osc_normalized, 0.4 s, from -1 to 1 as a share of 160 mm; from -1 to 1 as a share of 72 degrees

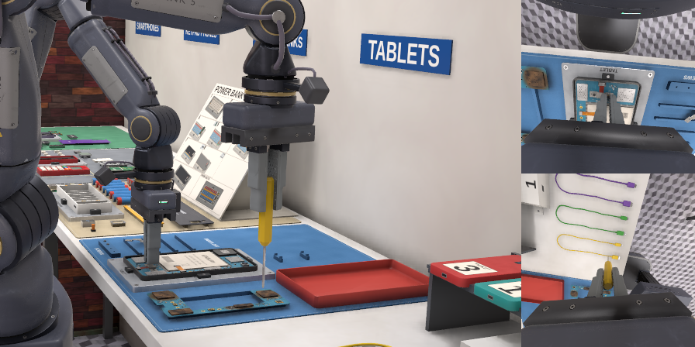R 348 -402 1075, 0 0 -100, -96 -27 0, 15. L 334 31 885, 0 0 -100, -1 100 0, 5. Base. Camera -86 -1355 1301, 40 90 -18, 92 -40 4

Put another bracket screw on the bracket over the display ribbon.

[0.000, 0.000, 0.000, 0.000, 0.000, 0.000, 1.00, 0.001, 0.000, -0.010, 0.000, 0.000, 0.000, 0.90, 0.000, 0.000, 0.000]
